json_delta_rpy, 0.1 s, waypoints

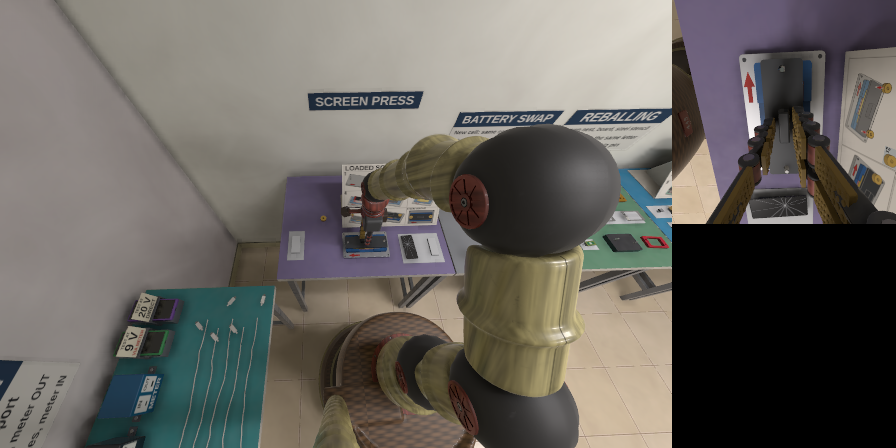R 438 47 762, -1 0 -100, 100 -4 -1, 21. Camera 44 186 1505, 53 -4 -85, -8 -100 0

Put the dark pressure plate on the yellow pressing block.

{"arm": {"position": {"x": 0.0, "y": 0.0, "z": 0.1}, "rotation": {"roll": -0.1, "pitch": 0.0, "yaw": 0.1}, "grip": 0.18}}
